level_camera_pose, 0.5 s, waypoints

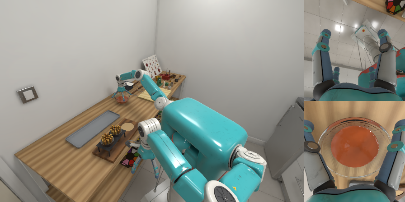R -267 720 1204, 1 100 0, 39 0 -92, 126, tips 0 -95 107, 96 0 108, 0 96 108, -96 0 108. L 11 571 378, 0 100 0, -58 0 81, 126, tips 0 73 123, 73 0 123, 0 -73 123, -73 0 123. Base. Camera 1638, 3 53 85, 100 -6 0
R433680551501600500539500408126t500500500i500500500m500500500r500500500 L503643344500600500442500581126t500500500i500500500m500500500r500500500 B500500500

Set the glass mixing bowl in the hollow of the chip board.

R433681551501600501539500408126t500509508i493500504m500493505r506500504
